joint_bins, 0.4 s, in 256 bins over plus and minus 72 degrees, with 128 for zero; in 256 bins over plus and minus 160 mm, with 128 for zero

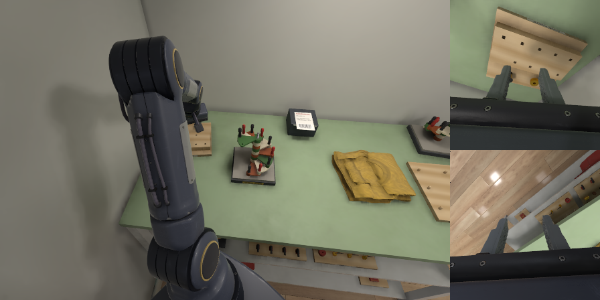R joints -14 10 -25 101 -17 67 -7, 406 -320 241, 0 0 -100, -6 100 0, 50. L joints 25 20 -24 96 -17 35 28, 374 579 142, 13 26 -96, -89 45 0, 40. Torso joints 498. Base. Head 45 49. Camera 27 56 728, 46 46 -76, 70 -71 0

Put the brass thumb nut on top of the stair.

128 128 128 128 128 128 128 116 128 126 126 130 127 127 130 94 128 127 134 125 128 128
